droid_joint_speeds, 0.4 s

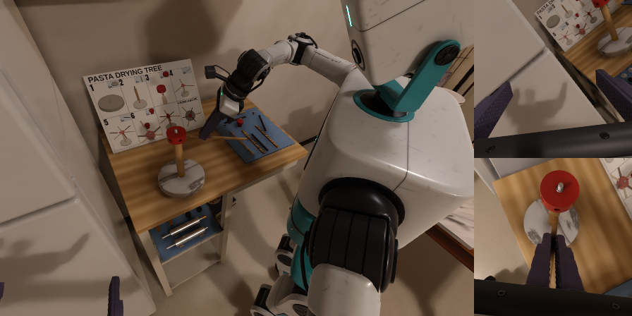R joints 89 31 -81 118 -111 82 58, 465 -25 234, 41 23 -88, 49 -87 0, 8. L joints -22 46 64 107 113 -85 105, 383 460 317, 74 -58 -33, -67 -61 -43, 128. Torso joints 399. Base. Camera 143 439 716, 28 -64 -72, -88 -48 9

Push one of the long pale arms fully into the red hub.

[0.00, -0.02, 0.00, -0.03, 0.00, 0.00, -0.01, 1.00, 0.00, 0.00, 0.00, 0.00, 0.00, 0.00, 0.00, 0.00, 0.000, 0.000, 0.000, 0.000]
